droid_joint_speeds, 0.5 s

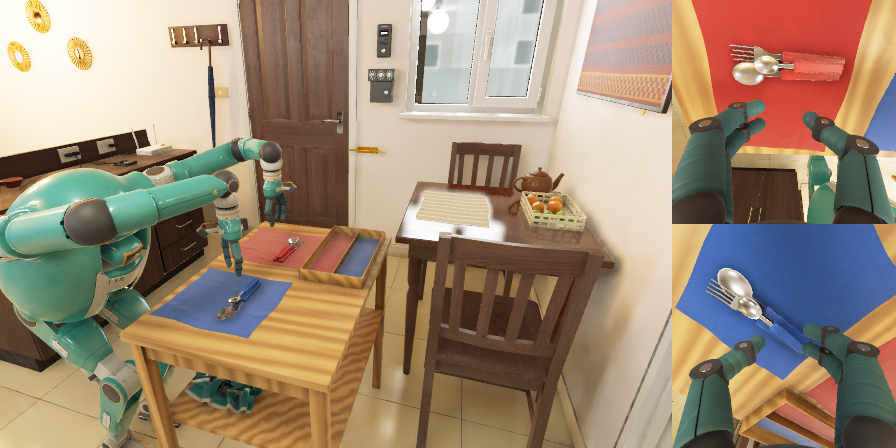R joints 136 41 -83 86 106 -89 -62, 525 10 859, 0 0 -100, -71 70 0, 42, tips 0 -30 146, 12 29 147, -12 29 146. L joints 119 91 -70 107 -75 96 -46, 499 317 874, 0 0 -100, -1 -100 0, 41, tips 0 30 145, 12 -29 147, -12 -29 147. Torso joints 294. Base. Camera 1064 -749 1356, -28 88 -39, 95 30 -1

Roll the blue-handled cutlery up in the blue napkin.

[-0.04, 0.17, -0.08, -0.12, 0.00, 0.02, 0.30, 0.67, 0.000, 0.000, 0.000, 0.000, 0.000, 0.000, 0.000, 0.000, 0.000, 0.15, -0.63, -0.10, -0.37, -0.10, 0.00, 0.25, 0.67, 0.000, 0.000, 0.000, 0.000, 0.000, 0.000, 0.000, 0.000, 0.000, 0.000, 0.000, -0.001, 0.000]
